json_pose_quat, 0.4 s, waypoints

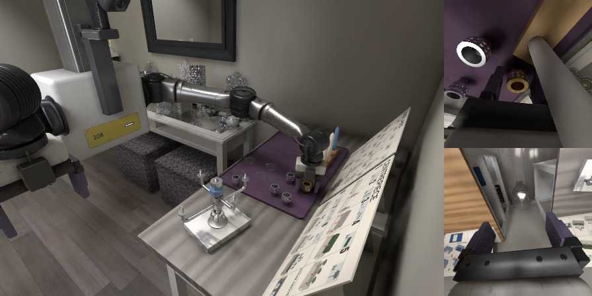R 500 -340 332, 0 0 -100, 0 100 0, 94. L 695 345 35, 0 -1 -100, 94 35 0, 52. Base. Camera 905 -400 593, -55 68 -48, 79 62 -2
{"right": {"position": [0.500, -0.340, 0.332], "rotation": [0.001, 0.000, -1.000, 0.000], "gripper": 0.094}, "left": {"position": [0.695, 0.345, 0.035], "rotation": [0.002, 0.572, 0.820, -0.002], "gripper": 0.052}, "base": [0.000, 0.000, 0.000]}

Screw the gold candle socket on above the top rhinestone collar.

{"left": {"gripper": 0.012}}
